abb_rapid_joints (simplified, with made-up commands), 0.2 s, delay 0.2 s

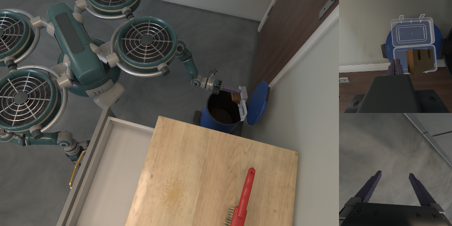R joints 78 69 -105 129 -131 68 0, 318 -253 442, 34 -6 -94, 88 -32 34, 80. L joints 38 72 -85 65 -45 -58 63, 399 623 540, 74 67 7, 4 7 -100, 1. Torso joints 138. Camera 683 42 1643, -31 17 -94, 49 87 0
T_ROB_R: MoveAbsJ [78.3,69.2,-105.0,128.7,-130.9,68.3,-0.3], v10, fine, tool0;
T_ROB_R: g_MoveTo 80.0;
T_ROB_L: MoveAbsJ [38.5,71.8,-84.9,65.3,-45.2,-58.4,62.6], v10, fine, tool0;
T_ROB_L: g_MoveTo 1.2;
Set_torso [138.5];

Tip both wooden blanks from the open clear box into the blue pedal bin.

T_ROB_R: MoveAbsJ [78.2,69.1,-105.0,128.6,-131.0,68.2,-0.2], v10, fine, tool0;
T_ROB_L: MoveAbsJ [33.5,62.8,-87.1,52.0,-55.4,-69.9,70.7], v300, fine, tool0;
T_ROB_L: g_MoveTo 0.0;
